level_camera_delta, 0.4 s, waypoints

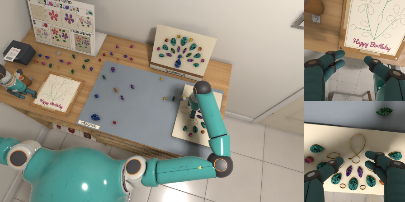R 214 945 365, 0 100 0, 15 0 99, 44, tips 0 -31 146, 12 30 147, -12 30 147. L -626 901 422, 0 100 1, 99 0 -14, 40, tips 0 29 145, 12 -28 147, -12 -28 147. Base. Camera 1812, 1 92 40, 100 -1 0

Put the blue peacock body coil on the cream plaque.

R357500493500507500502t500499500i500501500m500501500 L500500500500500500499t500500500i500500500m500500500
